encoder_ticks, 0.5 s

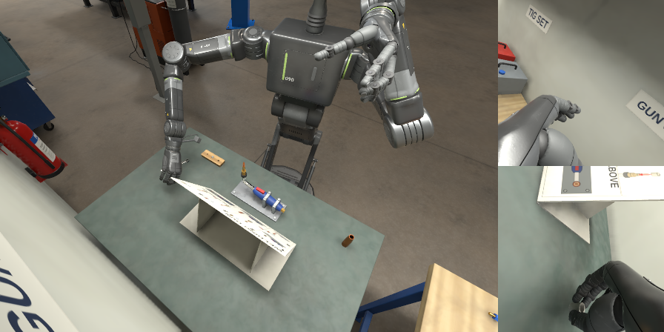R joints 72 64 -106 90 40 -18 10, 522 -383 38, 33 -33 -89, 71 71 0, 9, tips 15 34 125, 21 59 126, 3 59 126, -13 52 121, -28 54 110. L joints 90 25 -30 115 29 -112 116, 489 148 659, 76 -57 -31, -61 -79 -4, 96, tips 15 12 123, 21 -106 124, 4 -106 125, -13 -107 122, -28 -104 102. Torso joints 377. Base. Camera 916 159 878, -57 -25 -79, -42 91 1
2869,2777,836,3069,2505,1848,2161,9,15,34,125,21,59,126,3,59,126,-13,52,121,-28,54,110,3073,2333,1712,3355,2376,772,3363,96,15,12,123,21,-106,124,4,-106,125,-13,-107,122,-28,-104,102,377,0,0,2048

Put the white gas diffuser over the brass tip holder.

2956,2800,783,3127,2598,1833,2074,0,15,41,123,20,55,125,4,56,125,-13,52,121,-28,54,110,3073,2333,1712,3355,2376,772,3363,96,15,12,123,21,-106,124,4,-106,125,-13,-107,122,-28,-104,102,377,0,0,2048
